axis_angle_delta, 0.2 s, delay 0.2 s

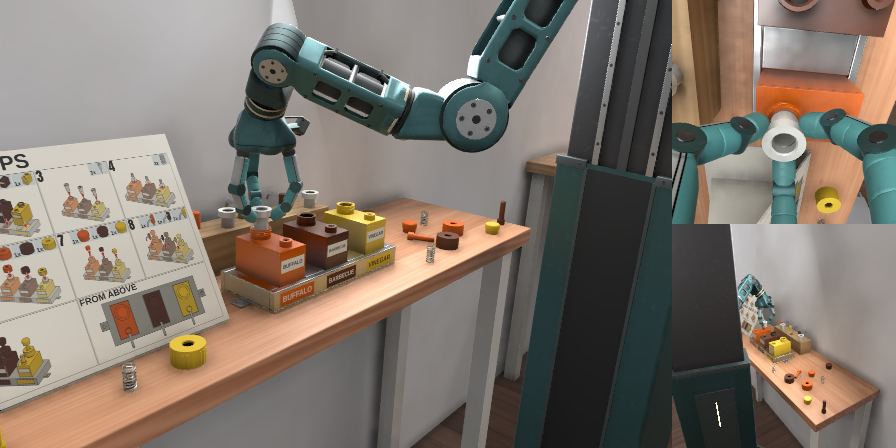R 398 -288 130, 1 0 -100, 18 98 0, 26, tips 0 -21 152, 18 11 152, -19 11 152. Base. Camera 826 513 397, -55 -78 -30, -82 57 4

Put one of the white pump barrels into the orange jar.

position: 0.0 0.0 -2.3; rotation: -0.68 -0.74 0.00 0.1; gripper: 1.1; thumb: 0.0 0.7 -0.3; index: -0.9 -0.5 -0.4; middle: 0.8 -0.5 -0.4
base: 0.0 0.0 0.0
